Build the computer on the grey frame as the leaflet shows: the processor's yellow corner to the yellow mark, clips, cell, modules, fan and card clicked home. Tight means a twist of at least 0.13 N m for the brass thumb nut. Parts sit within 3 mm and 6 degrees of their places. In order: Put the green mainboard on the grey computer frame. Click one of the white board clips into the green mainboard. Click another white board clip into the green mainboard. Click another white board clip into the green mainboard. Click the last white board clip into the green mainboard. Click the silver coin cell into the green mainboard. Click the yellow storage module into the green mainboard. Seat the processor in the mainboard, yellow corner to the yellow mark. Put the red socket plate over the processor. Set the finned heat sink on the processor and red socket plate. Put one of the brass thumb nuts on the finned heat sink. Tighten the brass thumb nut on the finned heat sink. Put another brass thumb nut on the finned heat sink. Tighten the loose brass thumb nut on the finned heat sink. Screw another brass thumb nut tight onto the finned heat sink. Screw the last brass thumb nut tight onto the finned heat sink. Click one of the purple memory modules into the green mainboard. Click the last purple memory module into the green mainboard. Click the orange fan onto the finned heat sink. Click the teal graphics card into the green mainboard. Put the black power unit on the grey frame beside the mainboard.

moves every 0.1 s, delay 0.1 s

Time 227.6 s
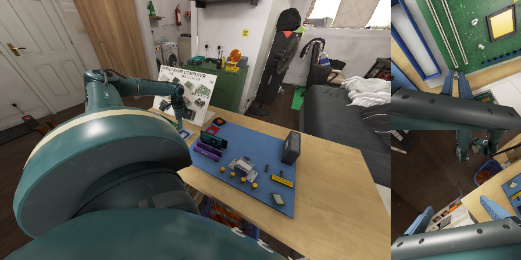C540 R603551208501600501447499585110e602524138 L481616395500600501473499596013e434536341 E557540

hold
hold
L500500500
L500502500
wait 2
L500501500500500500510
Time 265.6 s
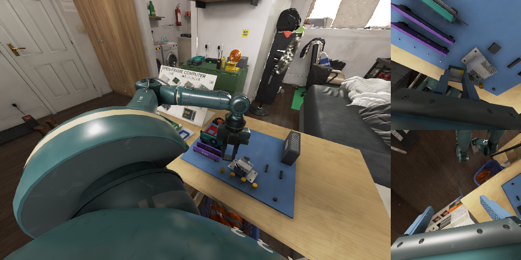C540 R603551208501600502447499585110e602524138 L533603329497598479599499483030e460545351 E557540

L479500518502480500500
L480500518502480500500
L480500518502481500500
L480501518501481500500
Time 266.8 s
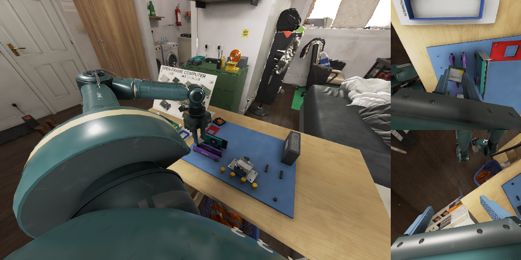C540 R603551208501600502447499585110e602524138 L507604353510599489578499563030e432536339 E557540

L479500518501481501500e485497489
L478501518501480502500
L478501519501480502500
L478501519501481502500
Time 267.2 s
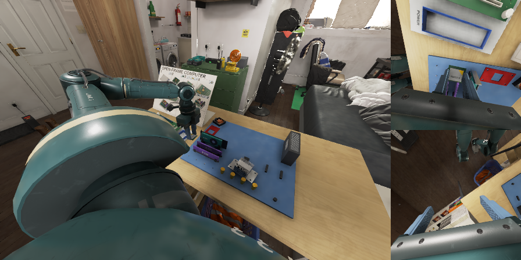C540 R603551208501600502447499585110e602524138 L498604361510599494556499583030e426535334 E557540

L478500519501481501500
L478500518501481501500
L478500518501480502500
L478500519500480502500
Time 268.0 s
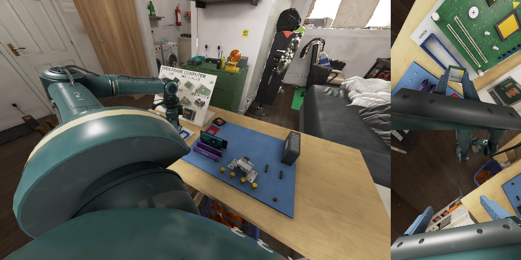C540 R603551208501600502447499585110e602524138 L478605378506600501498499600030e420531329 E557540

L478500518500480501500
L478500517500480502500
L478500517500481502500
L478500518500481502500
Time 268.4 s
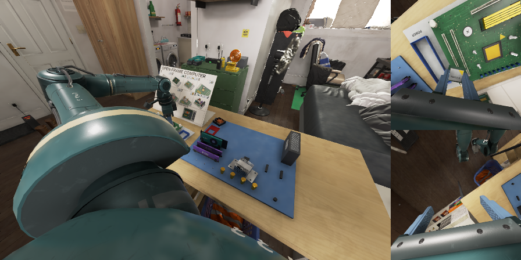C540 R603551208501600502447499585110e602524138 L468605386504600502468499595030e419531328 E557540

L478501518500481502500
L478501518499481502500
L478500518499481502500
L479501517499481501500
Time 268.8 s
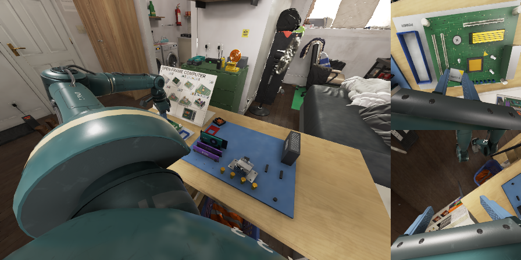C540 R603551208501600502447499585110e602524138 L458605394501600502442499582030e421532330 E557540

L479504517500481501500
L482512515500484501500
L486519512499487501500
L492519507500493501500
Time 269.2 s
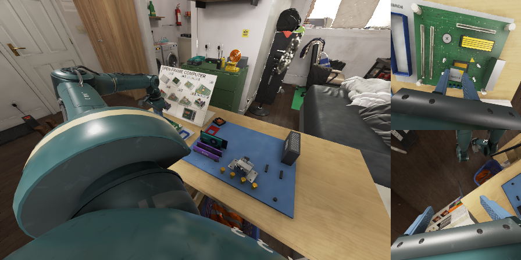C540 R603551208501600502447499585110e602524138 L451610400499600500424499565030e424533333 E557540

L497514502
L499507500
L500502500500500500500
hold
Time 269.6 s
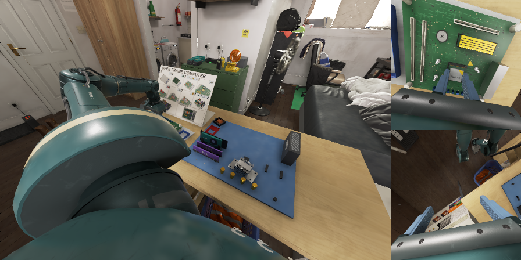C540 R603551208501600502447499585110e602524138 L450613401499600501423498564030e425534334 E557540

hold
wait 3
L500502499501500499500
L500503498
L500505499501500499500
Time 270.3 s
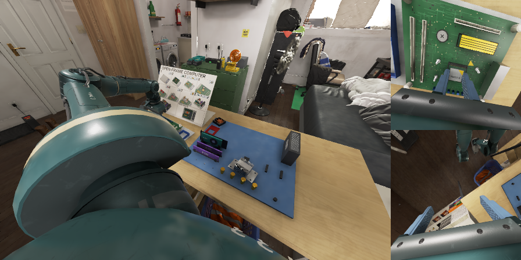C540 R603551208501600502447499585110e602524138 L450614400500600502423499564030e425533333 E557540

L500506500
L500505500
hold
hold
L500502500
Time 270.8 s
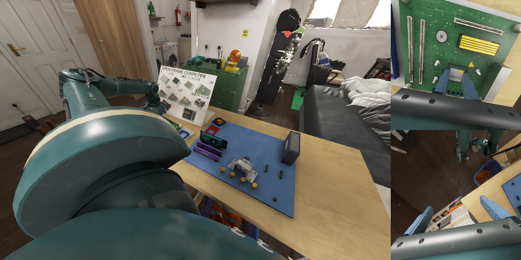C540 R603551208501600502447499585110e602524138 L450615401500600502423499564030e425533334 E557540

L500501500500500500510
L500501500500500500507
hold
hold
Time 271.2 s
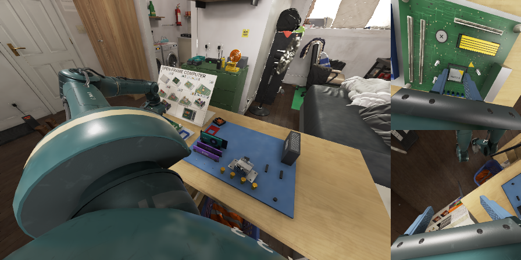C540 R603551208501600502447499585110e602524138 L450615400500600502423499564037e425533333 E557540

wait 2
L500495499
L502489499
L509478499
L519471497500500500535
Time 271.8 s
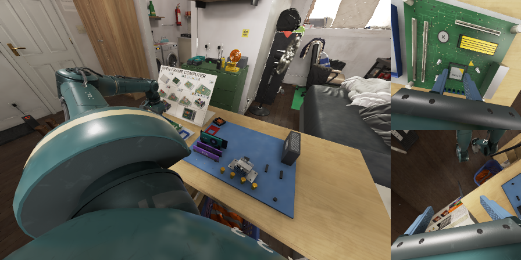C540 R603551208501600502447499585110e602524138 L452610400500600502423499564037e424533332 E557540

L535479494
L549493492499499500500
L556501491
L556503491500499500500
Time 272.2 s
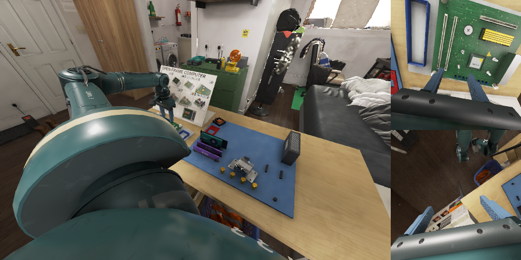C540 R603551208501600501447499585110e602524138 L471605397500600502422499563066e427534336 E557540

L555503491500499500500
L555504491499499500500
L555505491499499500500
L555507491500498500500
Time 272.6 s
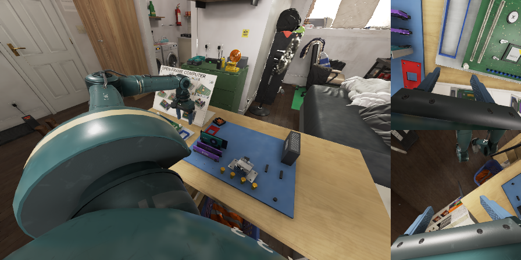C540 R603551208501600501447499585110e602524138 L492607393500600501421499562072e435538341 E557540

L555509491e535511518
L554511492500499500500
L549509493500499500500
L540509493
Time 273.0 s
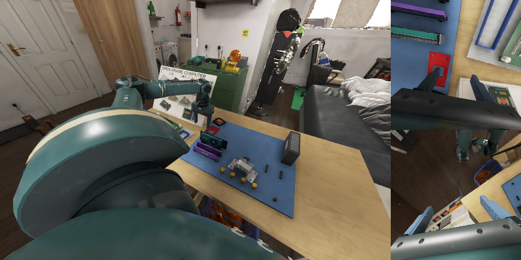C540 R603551208501600501447499585110e602524138 L518611389500600501420499560072e454544350 E557540

L528506495
L517503497
L508501499
hold
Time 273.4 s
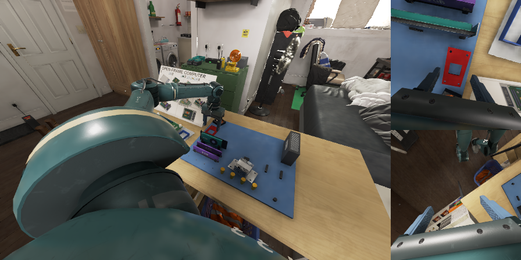C540 R603551208501600501447499585110e602524138 L526613387500600501420499560072e460546351 E557540

hold
hold
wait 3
L499509500499499500500
L499518500
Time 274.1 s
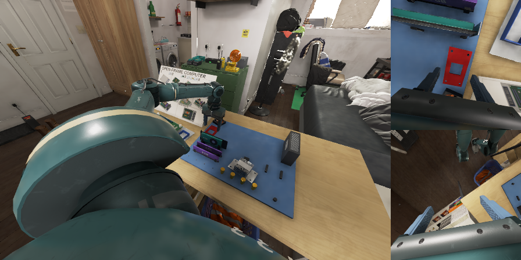C540 R603551208501600502447499585110e602524138 L526613387500600501420499560072e461547351 E557540

L500519500
L500515500
L500508500
hold
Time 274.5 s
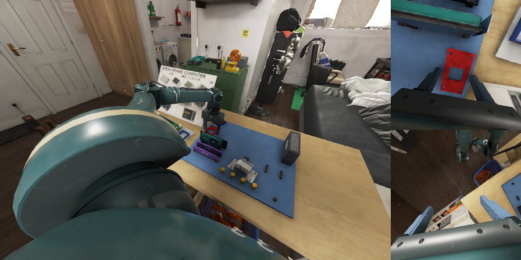C540 R603551208501600502447499585110e602524138 L526621387500600500419500559072e462549351 E557540

hold
L500500500500500500460
L500500500500500500460
L500500500500500500460
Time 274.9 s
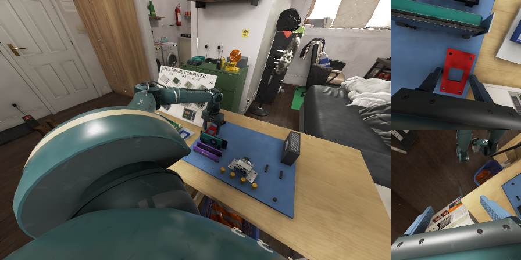C540 R603551208501600502447499585110e602524138 L526621387500600500419500559064e462549351 E557540

L500500500500500500460
L500500500500500500490
L500500500500500500490
L500500500500500500490
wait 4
L500493500
L499485500
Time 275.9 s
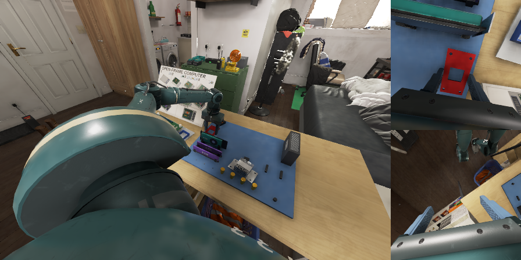C540 R603551208501600502447499585110e602524138 L526621387500600500419500559057e462549351 E557540

L492474501500495500500
L483468503500490500500
L474471504500486500500
L469479505500482500500
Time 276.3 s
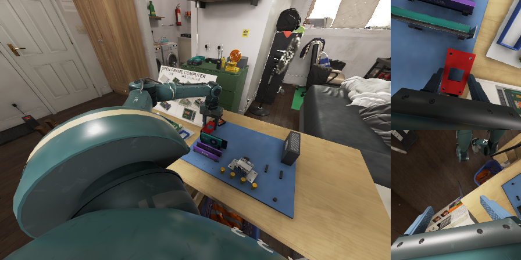C540 R603551208501600502447499585110e602524138 L522611388500600501415499553057e458546350 E557540

L466489505499481500500
L466496506499481500500
L466499506500480500500
L467499506500480500500
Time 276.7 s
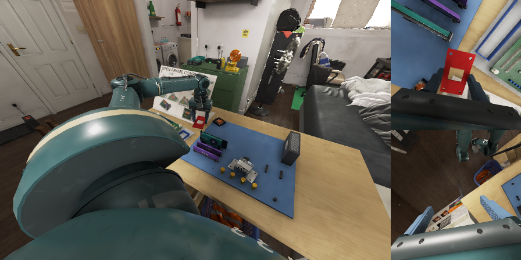C540 R603551208501600502447499585110e602524138 L508605390500600500404500528057e447542347 E557540

L466500505500481501500
L466500506500481500500
L466499506500480500500
L466499506500481500500
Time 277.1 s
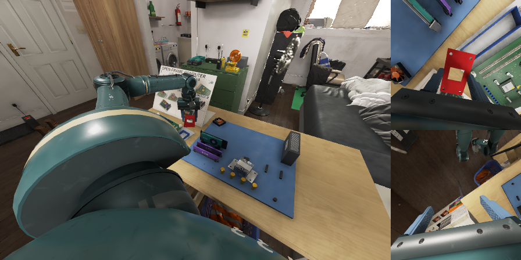C540 R603551208501600502447499585110e602524138 L492605393500600501400500495057e436538342 E557540

L466499505500481500500
L466499506500480500500
L466499506500480500500e485497490
L466500506500481500500
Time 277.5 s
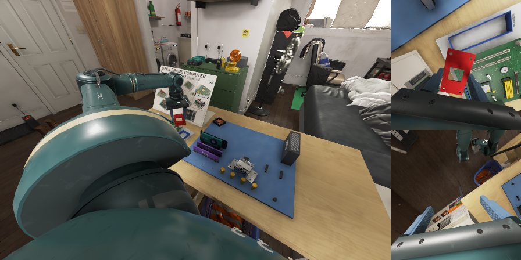C540 R603551208501600502447499585110e602524138 L477604396500600501406500466057e430535337 E557540

L466499506500481500500
L466499505500481501500
L466500505500480501500
L466501506500481500500
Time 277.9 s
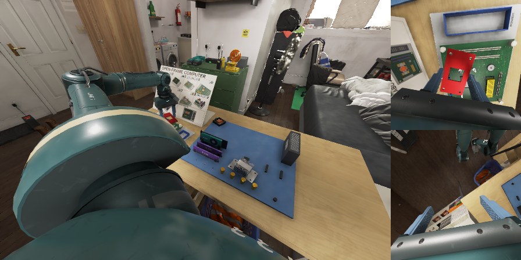C540 R603551208501600502447499585110e602524138 L464604398500600501418500443057e426534334 E557540

L470505506500483500500
L476510504500486500500
L486513502500492500500
L495512501
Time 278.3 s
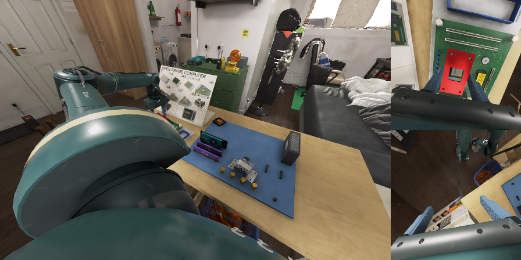C540 R603551208501600502447499585110e602524138 L451606400499600500435500424057e424533332 E557540

L500508500
hold
L500500500
hold
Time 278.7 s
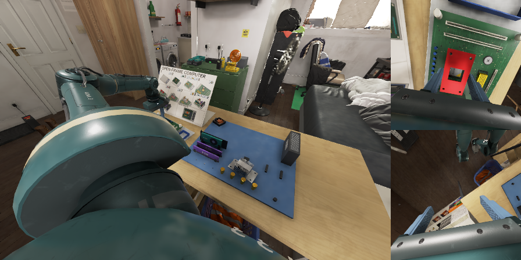C540 R603551208501600502447499585110e602524138 L450610400499600501437500423057e424533333 E557540

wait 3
L500504500
L500508500500499500500
L500510500
L500510500
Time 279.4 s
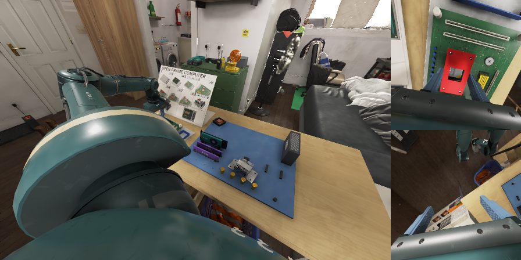C540 R603551208501600502447499585110e602524138 L450612400499600500437500422057e424533333 E557540

L500509500
L500508500
L500505500
hold
